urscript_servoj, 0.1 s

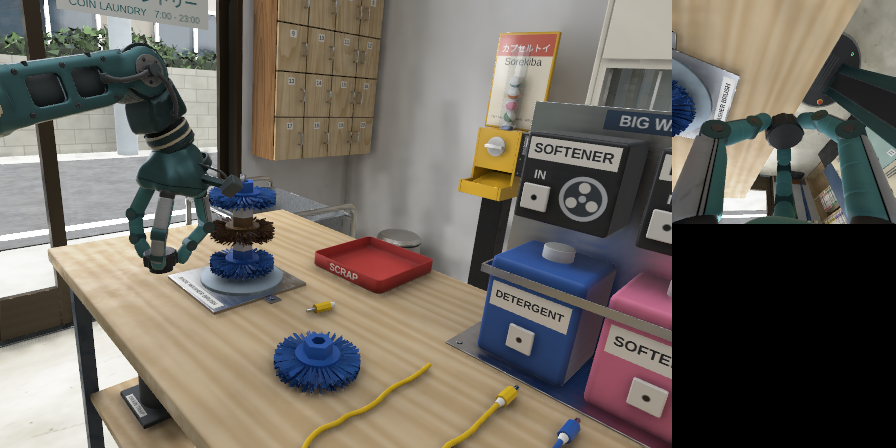R joints -18 5 96 -11 -74 -158, 420 97 117, -19 1 -98, -98 6 19, 39, tips 0 -26 152, 23 13 151, -27 15 152. Torso joints 842. Base. Camera 182 -497 366, 66 69 -30, 73 -68 7
servoj([-0.3062, 0.0904, 1.6775, -0.1874, -1.2911, -2.7633])
rq_move(187)
set_thumb([0.000, -0.026, 0.152])
set_index([0.023, 0.013, 0.151])
set_middle([-0.027, 0.015, 0.152])
set_torso([0.842])
set_base([0.000, 0.000, 0.0000])

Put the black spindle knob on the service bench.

servoj([-0.3066, 0.0906, 1.5022, -0.2014, -1.1152, -2.7259])
rq_move(213)
set_thumb([-0.001, -0.006, 0.143])
set_index([-0.001, 0.001, 0.138])
set_middle([0.000, -0.003, 0.137])
set_base([0.000, 0.000, 0.0002])
